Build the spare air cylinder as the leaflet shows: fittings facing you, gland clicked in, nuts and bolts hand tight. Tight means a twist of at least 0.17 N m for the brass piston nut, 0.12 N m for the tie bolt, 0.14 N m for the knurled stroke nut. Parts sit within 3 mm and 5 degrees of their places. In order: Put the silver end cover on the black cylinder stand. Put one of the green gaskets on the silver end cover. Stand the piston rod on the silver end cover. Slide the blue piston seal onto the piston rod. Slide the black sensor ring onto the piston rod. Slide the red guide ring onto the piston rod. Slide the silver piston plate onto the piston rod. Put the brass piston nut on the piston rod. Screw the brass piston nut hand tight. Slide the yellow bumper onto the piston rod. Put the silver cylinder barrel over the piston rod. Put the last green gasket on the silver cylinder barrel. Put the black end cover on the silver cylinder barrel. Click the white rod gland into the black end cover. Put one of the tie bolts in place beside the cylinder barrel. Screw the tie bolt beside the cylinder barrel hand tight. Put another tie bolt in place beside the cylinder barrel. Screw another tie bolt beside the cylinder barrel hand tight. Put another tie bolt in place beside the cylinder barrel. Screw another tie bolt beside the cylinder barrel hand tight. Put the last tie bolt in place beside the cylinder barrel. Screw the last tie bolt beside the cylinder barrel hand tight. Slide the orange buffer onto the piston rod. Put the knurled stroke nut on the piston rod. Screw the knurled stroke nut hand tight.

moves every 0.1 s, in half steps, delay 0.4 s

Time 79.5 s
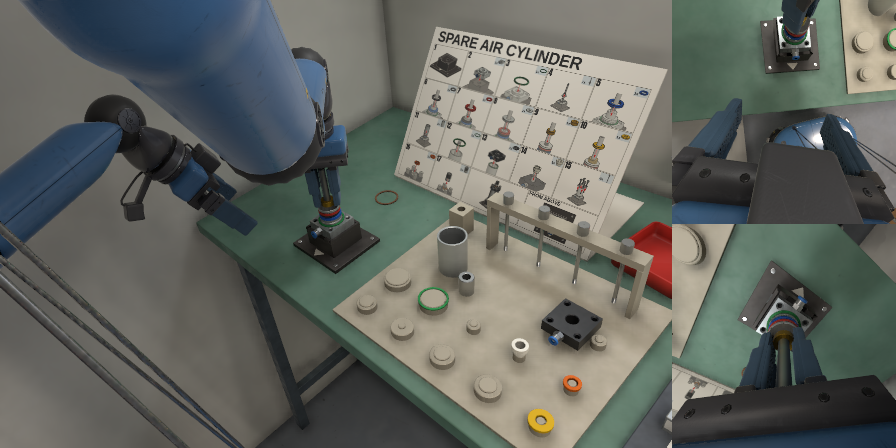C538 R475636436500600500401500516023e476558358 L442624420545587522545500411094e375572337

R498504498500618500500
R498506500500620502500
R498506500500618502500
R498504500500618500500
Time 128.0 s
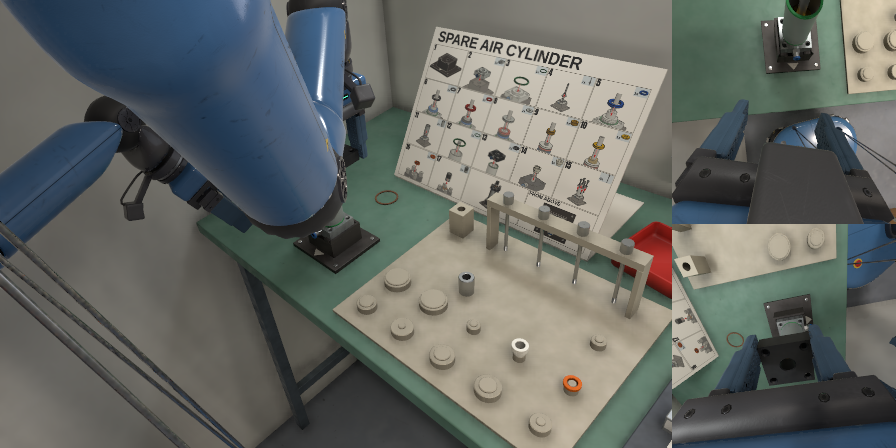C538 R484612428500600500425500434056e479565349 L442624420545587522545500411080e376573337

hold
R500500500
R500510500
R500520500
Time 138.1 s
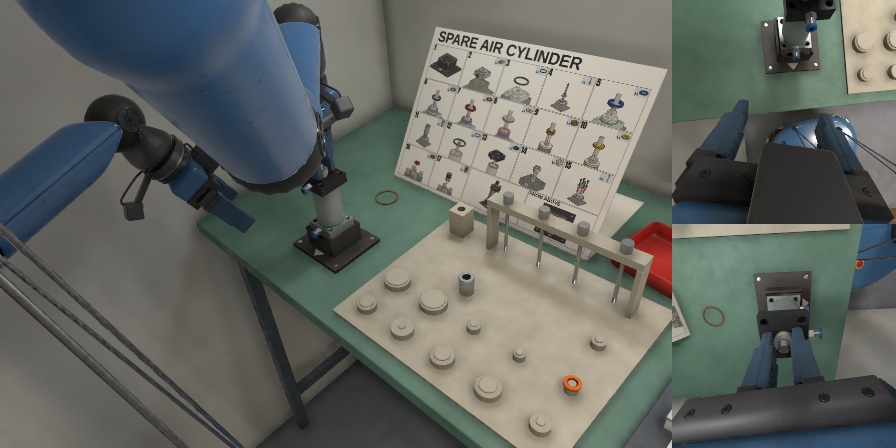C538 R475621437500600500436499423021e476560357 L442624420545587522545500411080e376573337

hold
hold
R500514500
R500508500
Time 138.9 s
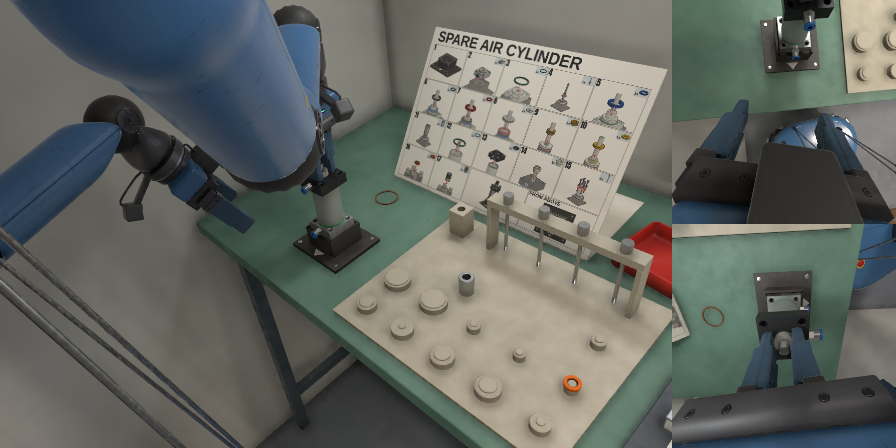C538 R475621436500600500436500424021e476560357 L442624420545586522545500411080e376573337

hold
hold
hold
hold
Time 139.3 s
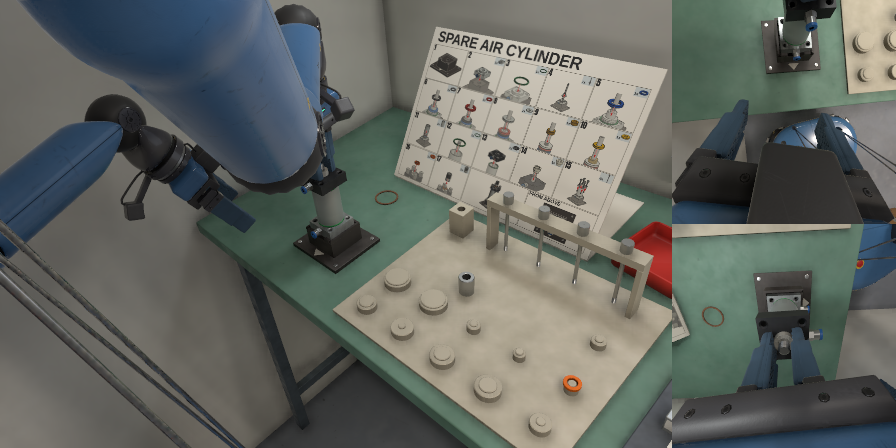C538 R475621437500600500436499423021e476560357 L442624420545587522545499411080e376573338

R500504500
R500508500500500500515
R500506500500500500510
R500504498
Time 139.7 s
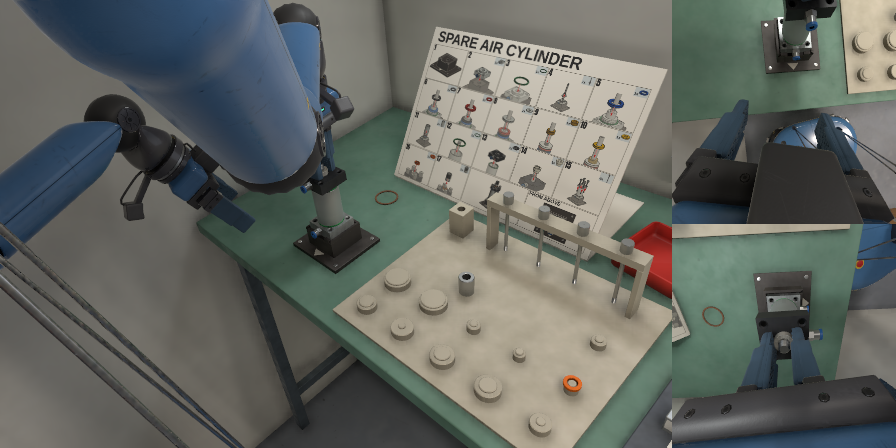C538 R475621436500600500436499423021e476560357 L442624420545586522545500411080e376573337

hold
R500498500
R500480500
R506462497
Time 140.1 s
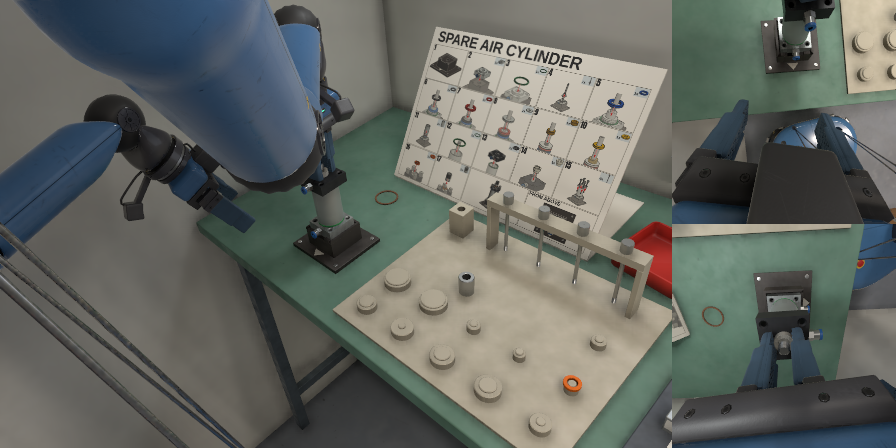C538 R475622436500600500436500424032e476560357 L442624420545586522545500411080e376573337

R529460491
R561468482500504500500
R588490475500508500503
R606510472500510500500
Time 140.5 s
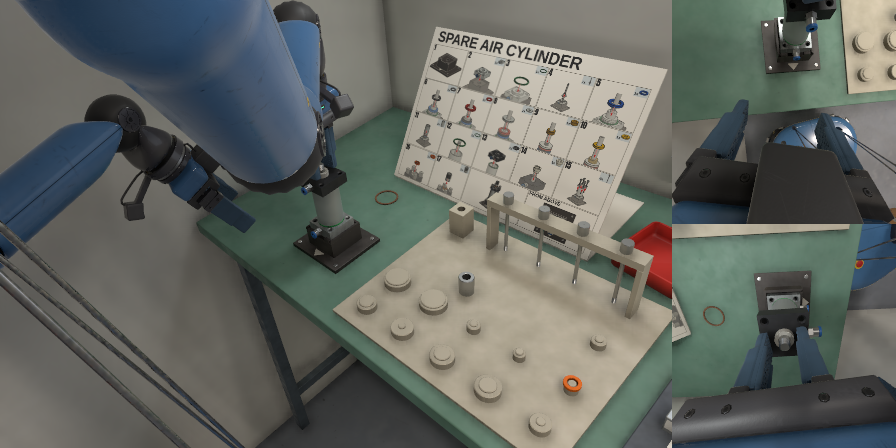C538 R475618436500600500436500423031e476560356 L442624420545587522545499411080e376573337

R614518469500510500500
R614518469500510500500
R612516469500510500496
R612518469500510498500
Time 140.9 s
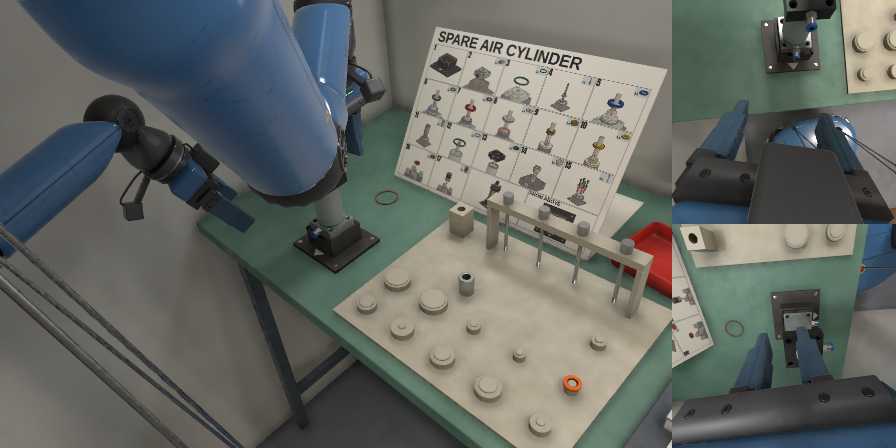C538 R493615431500600500432500427031e483563352 L442624420545586522545500411080e376573337

R612518469500510498500
R610518469500510498500
R604520472500508500500
R594522475500506500500
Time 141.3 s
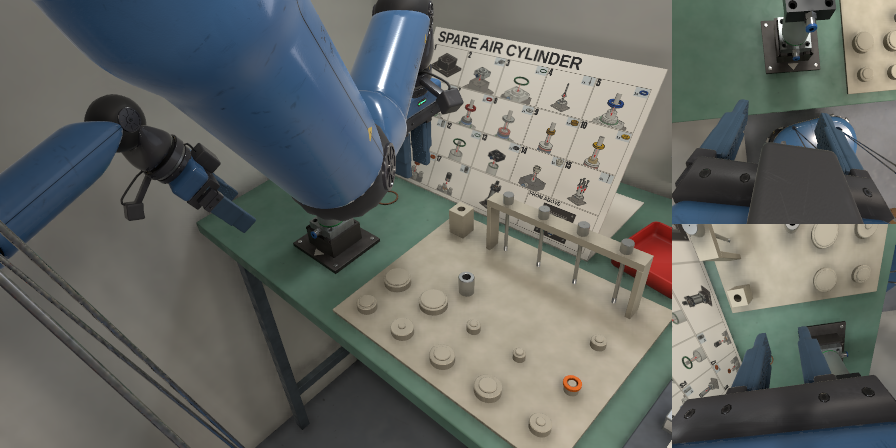C538 R518619424499600500426500432031e493564349 L442624420545586522545500411080e376573337

R571518481
R545512488500502498500
R522504494
hold
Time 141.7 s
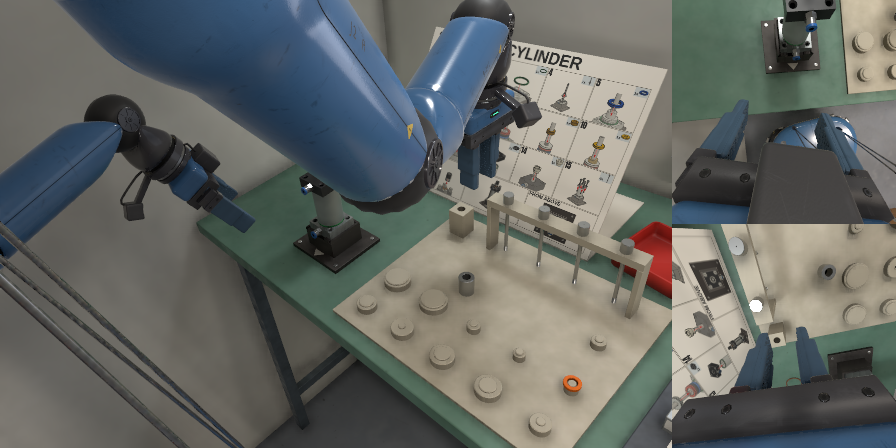C538 R541623418499600500422499437030e503562348 L442624420545586522545500411080e376573337

hold
R498500500
hold
R500502500e500494500 L500502500e498494500
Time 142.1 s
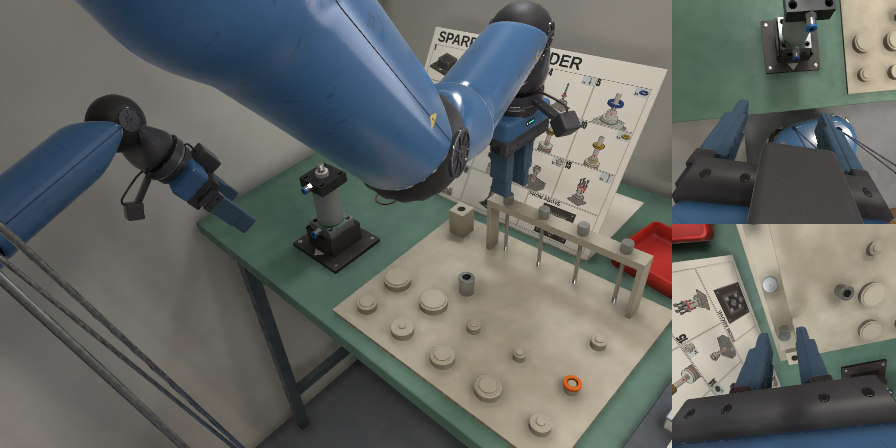C538 R547625416499600500422500438030e506560348 L442624420545587522545500411080e376573337

Re500482502 Le498484500
Re502472504 Le498476500
Re502470504 L500498500e498474502
R500498500e502474502 Le498476502
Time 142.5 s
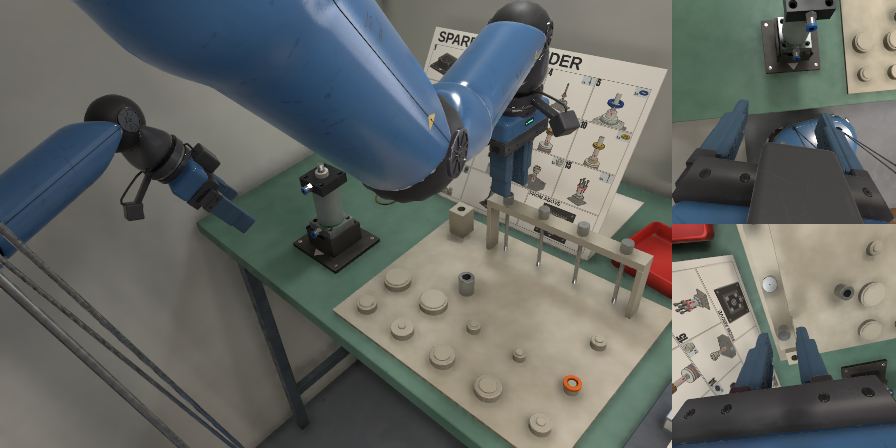C538 R547625416500600500422500438030e505560348 L442624420545587522545500411080e376572337

Re500482502 L500498500
hold
hold
hold
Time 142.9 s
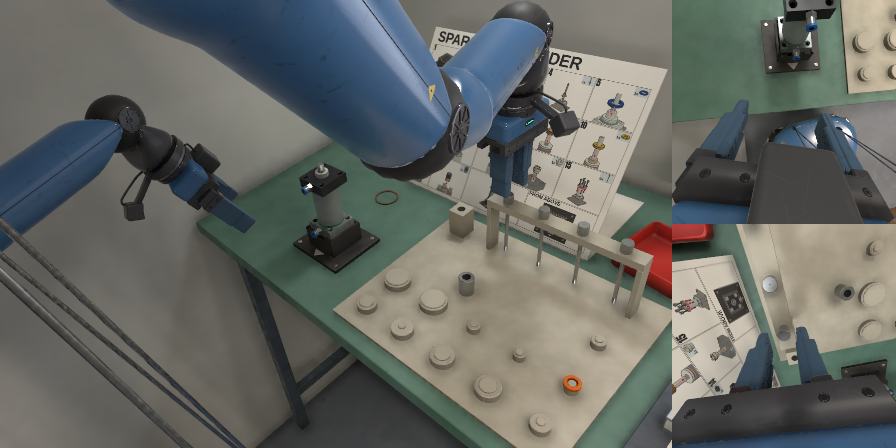C538 R547625416500600500422500438030e506554349 L442624420545586522545500411080e376567338

hold
R498510500
R498522498
R498526500
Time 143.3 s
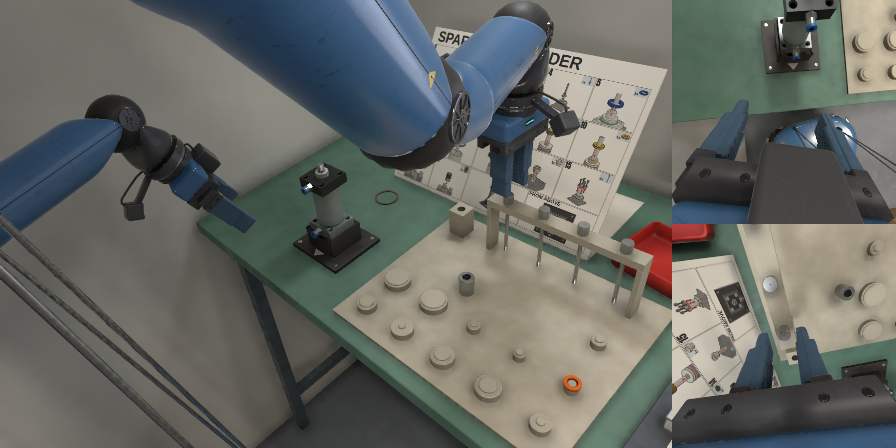C538 R547625416500600500422500438030e506553349 L442624420545587522545500411080e376566338

R500522500500500500480
R500512500
hold
hold
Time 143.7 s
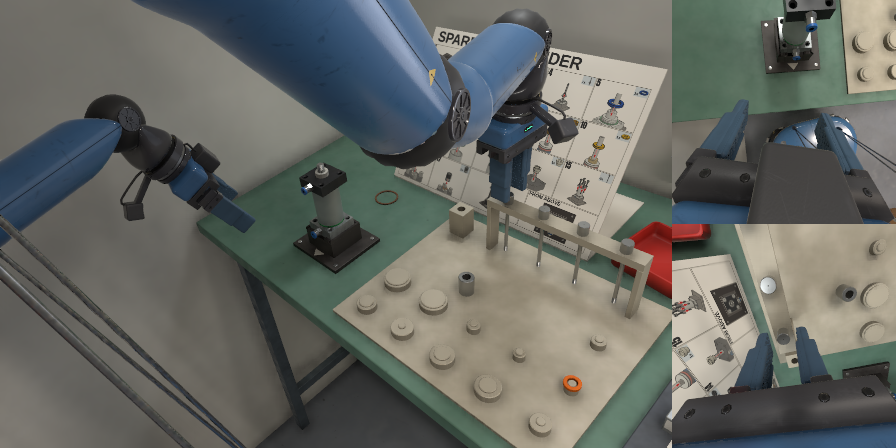C538 R546629416500600500422500438030e506552349 L442624420545586522545500411080e376566338

hold
hold
R500496500
R500480500500500500494
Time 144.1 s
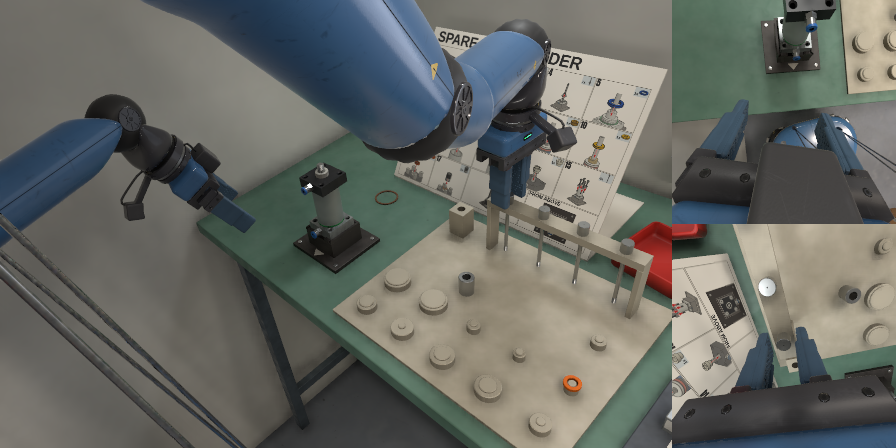C538 R547631416500600500422500438016e507552350 L442624420545587522545500411080e376566338

R500460500
R498442498
R498432498
R500430500
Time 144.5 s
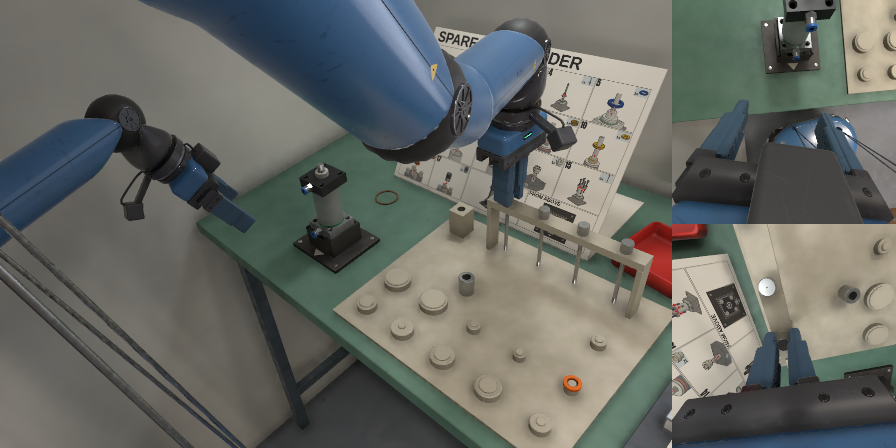C538 R547629416500600500422500438015e506552349 L442624420545587522545500411080e376566338

R500430500
R500430500
R496430502500498500500
R481434508500492500500
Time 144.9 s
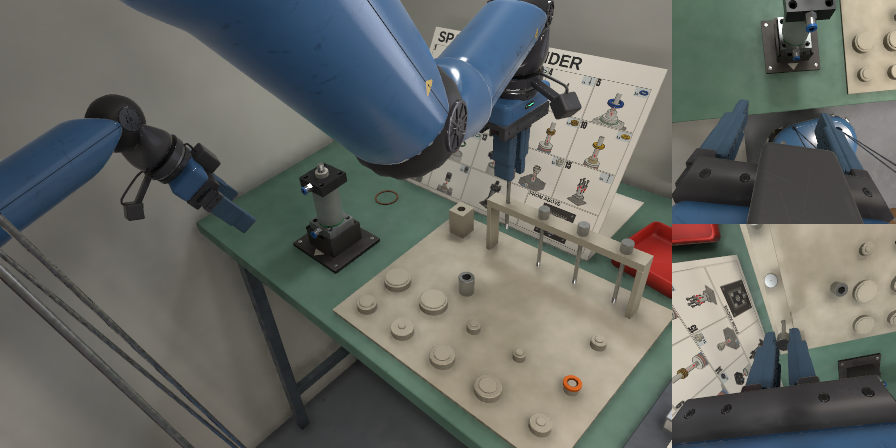C538 R546615416500600500422500438015e505554347 L442624420545586522545500411080e376566338

R459442514500480500500
R436462522500458500500
R419482530498436500500
R413494533498428500500
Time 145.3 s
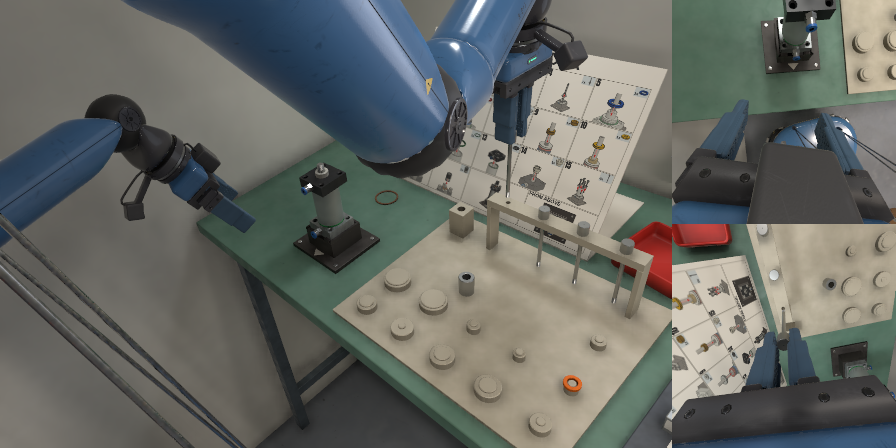C538 R545600417500600500424500436015e505554348 L442624420545587522545500411080e376566338

R413494535500426500500
R413496533500426500500
R413494533500426502500
R413494531500426502500
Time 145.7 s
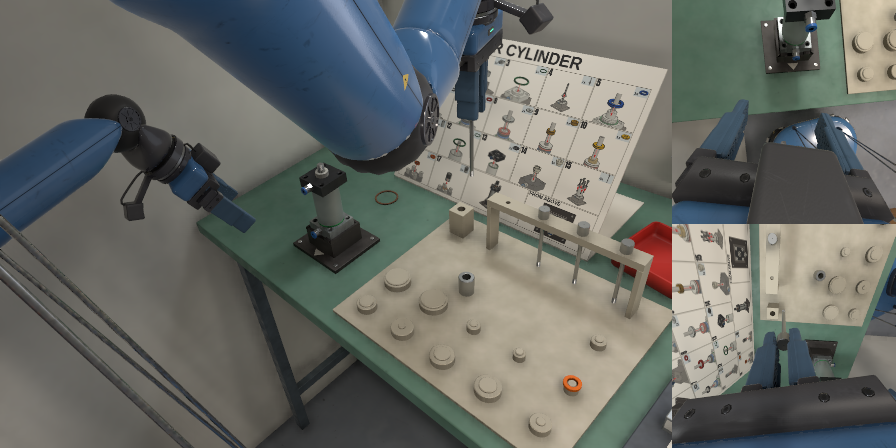C538 R531595422500600500451500413015e500554351 L442624420545587522545500411080e376566338

R415494530502426500500
R413494533502426500500
R413494533500428502500
R421496530500438502500
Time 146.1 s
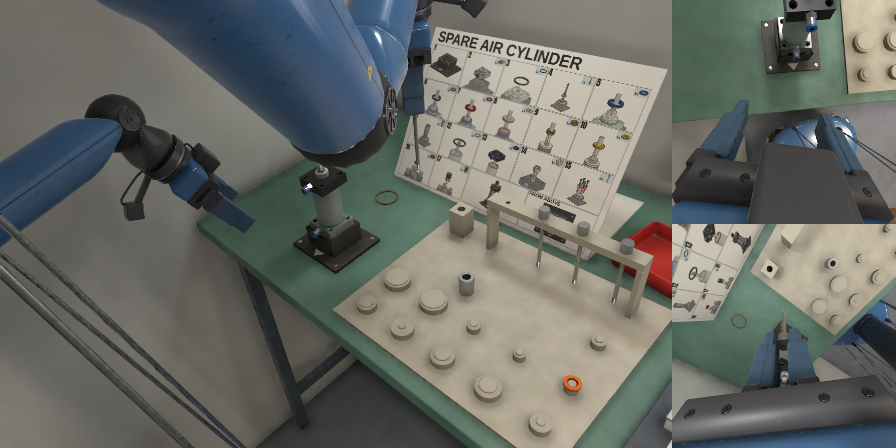C538 R509594430500600499512499401015e490553355 L442624420545587522545500411080e376566338

R428498527500448500500
R434502524500456500500
R440502522500464500500
R451502517500474500500
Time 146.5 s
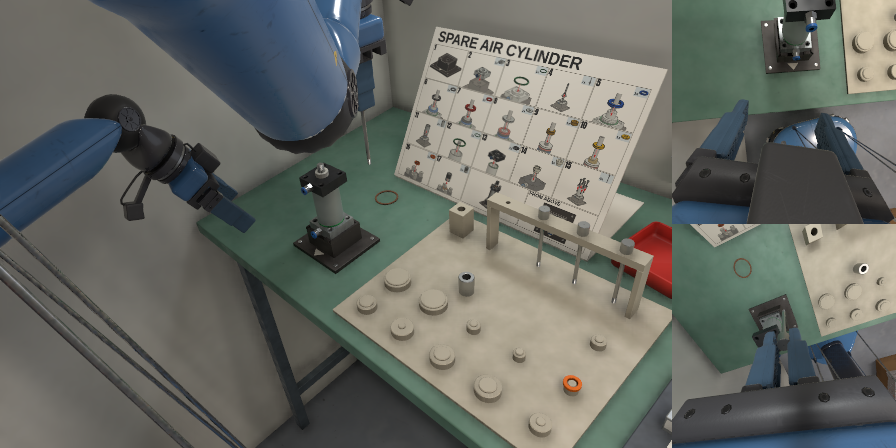C538 R491593437500600500561500421015e482550360 L442624420545587522545500411080e376566338

R463504514502482502500
R479502508
R494500501500498500500
hold
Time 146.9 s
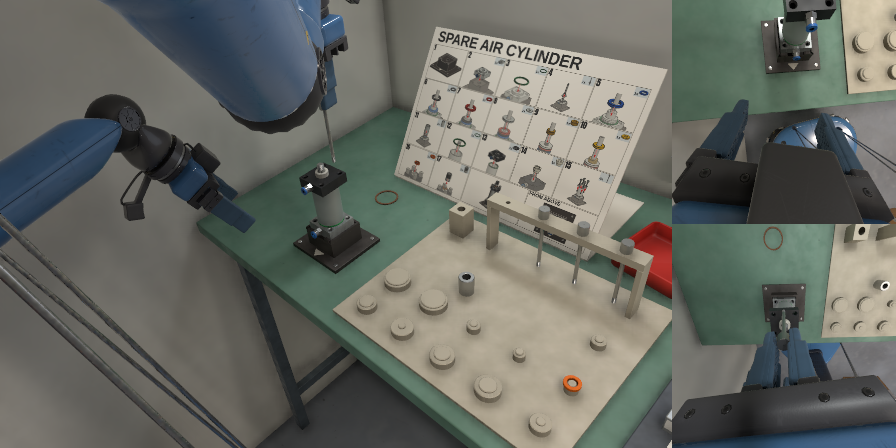C538 R478593442501600499581499441015e477547364 L442624420545587522545500411080e376566338

hold
hold
hold
R500508500
